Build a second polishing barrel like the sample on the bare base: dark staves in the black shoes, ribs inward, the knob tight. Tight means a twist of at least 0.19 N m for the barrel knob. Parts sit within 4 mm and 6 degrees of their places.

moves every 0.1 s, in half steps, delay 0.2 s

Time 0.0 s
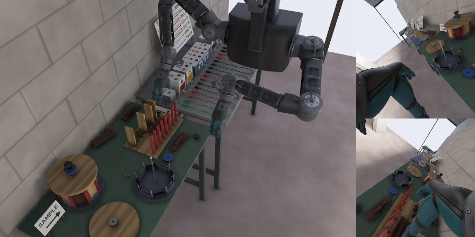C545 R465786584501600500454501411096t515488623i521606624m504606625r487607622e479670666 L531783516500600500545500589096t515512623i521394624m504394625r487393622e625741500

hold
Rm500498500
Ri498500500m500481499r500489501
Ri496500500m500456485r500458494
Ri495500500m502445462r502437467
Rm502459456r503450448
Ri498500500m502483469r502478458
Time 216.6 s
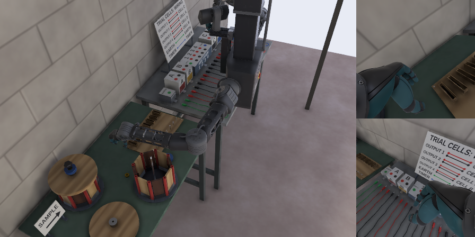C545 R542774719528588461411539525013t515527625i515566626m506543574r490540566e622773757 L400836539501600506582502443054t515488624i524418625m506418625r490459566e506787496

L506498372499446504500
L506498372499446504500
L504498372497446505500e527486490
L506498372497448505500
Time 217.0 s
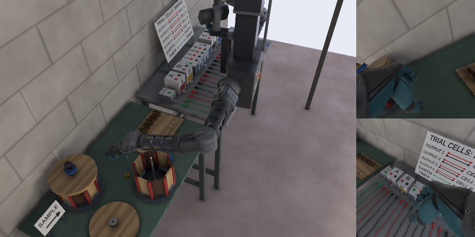C545 R542774719528588461411539525013t515527625i515566626m506543574r490540566e622773757 L402835509495600504598506482054t515488624i524418625m506418625r490459566e516780492

L504496374497450505500
L506498372494450503500
L504498372494452503500
L504498374496456503500
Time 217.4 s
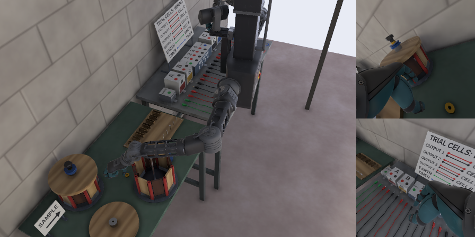C545 R542774719528588461411539525013t515527625i515566626m506543574r490540566e622773757 L403834483491600500598509519054t515488624i524418625m506418625r490459566e520777490

L504498374496458503500
L504500374496462503500
L502504376494466503500
L502512389496472501500
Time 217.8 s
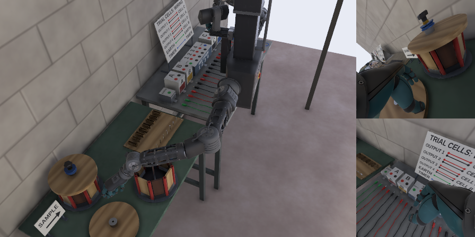C545 R542774719528588461411539525013t515527625i515566626m506543574r490540566e622773757 L404833457490599495586512549054t515488624i524418625m506418625r490459566e518779491

L501520407496478501500
L502528441498486500500
L500530472
L499522490
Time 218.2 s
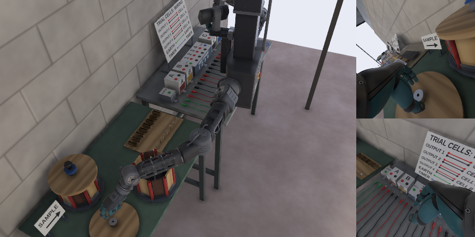C545 R542774719528588461411539525013t515527625i515566626m506543574r490540566e622773757 L405835434490599491574513565054t515488624i524418625m506418625r490459566e508786495

hold
L498500500498500500500
hold
hold
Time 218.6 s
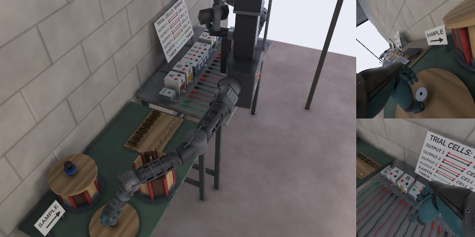C545 R542774719528588461411539525013t515527625i515566626m506543574r490540566e622773757 L405840430490599490573514567054t515488624i524418625m506418625r490459566e504789497

L498520500
L498538498
L498542498
L498532498
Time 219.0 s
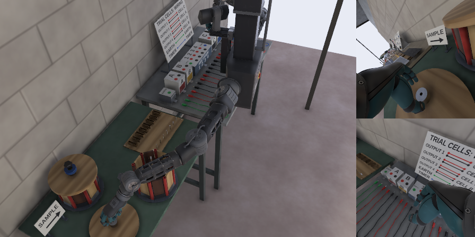C545 R542774719528588461411539524013t515527625i515566626m506543574r490540566e622773757 L405840429490599489573514567054t515488624i524418625m506418625r490459566e504789497

L498518498
hold
hold
hold
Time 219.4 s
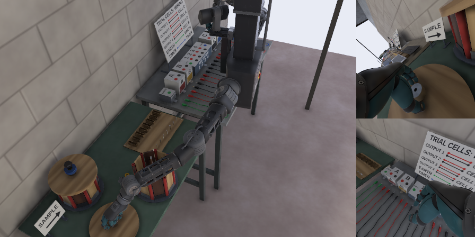C545 R542774719528588461411539525013t515527625i515566626m506543574r490540566e622773757 L404847429490599490573514567054t515488624i524418625m506418625r490459566e502792499

Lt502483501i498507501m497508501
Lt501481500i499506501
Lt502476497i499513498m498512497
Lt503474494i500513498m500512497
Lt502475493i500513497m501512496
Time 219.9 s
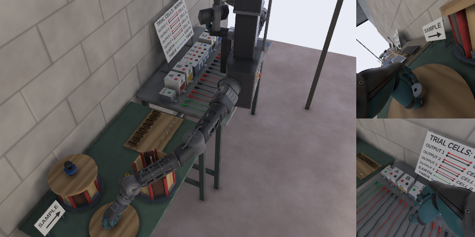C545 R542774719528588461411539525013t515527625i515566626m506543574r490540566e622773757 L404847429490599489573514567038t516477625i523423626m504424626r490459566e502792499

Lt501475493m501512495
Lt499475493m501512496
L500498500500500500500t498474492
hold
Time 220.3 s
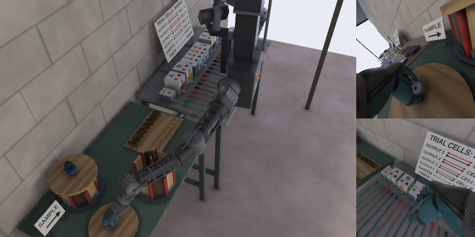C545 R542774719528588461411539525013t515527625i515566626m506543574r490540566e622773757 L404848429491599490573514567030t517472625i524425625m503428625r490459566e502792499

hold
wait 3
L497498496
hold
hold
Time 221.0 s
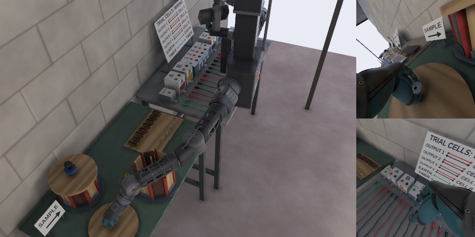C545 R542774719528588461411539525013t515527625i515566626m506543574r490540566e622773757 L404847429491599490573514567029t516471625i524425625m503428625r490459566e502792499

hold
L500472498
L500444500
L502412502
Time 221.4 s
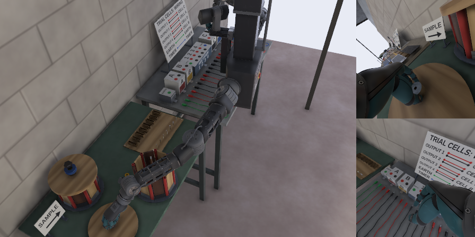C545 R542774719528588461411539525013t515527625i515566626m506543574r490540566e622773757 L404847429491599490573514567030t516471625i525425625m503428625r490459566e501792500

L505396507
L512388514
L520392523
L527396534
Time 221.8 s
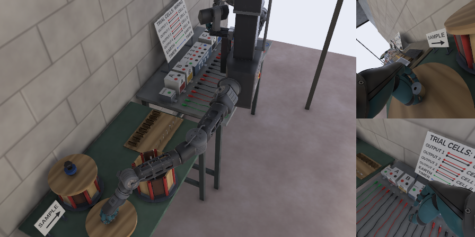C545 R542774719528588461411539524013t515527625i515566626m506543574r490540566e622773757 L405833430491599489572514567029t514471625i525426625m503428625r490459566e505787497

L535402543
L542410553e563468475
L547418558e564468481
L550426564e566470484
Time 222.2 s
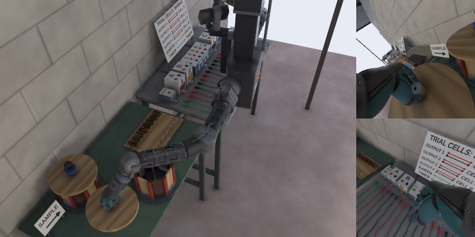C545 R542774719528588461411539525013t515527625i515566626m506543574r490540566e622773757 L410812436490599489572515567029t514471625i525426625m503428625r490459566e516779492

L552430567
L555434571
L559438574
L560444576
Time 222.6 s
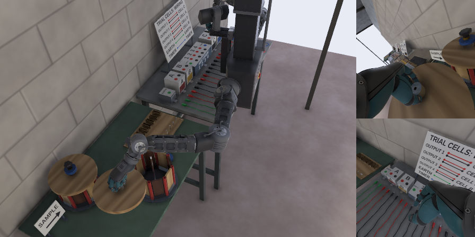C545 R542774719528588461411539525013t515527625i515566626m506543574r490540566e622772757 L420796449490599489572515568029t514471625i525426625m503428625r490459566e529772488

L562452580
L562462582
L565470584
L567484585
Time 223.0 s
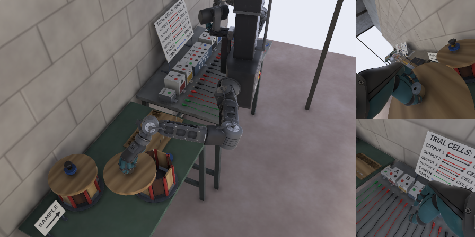C545 R542774719528588461411539525013t515527625i515566626m506543574r490540566e622773757 L432785465490599489572515568029t514471625i525426625m503428625r490459566e542768488

L564500582
L550522564
L532538542
L513536520
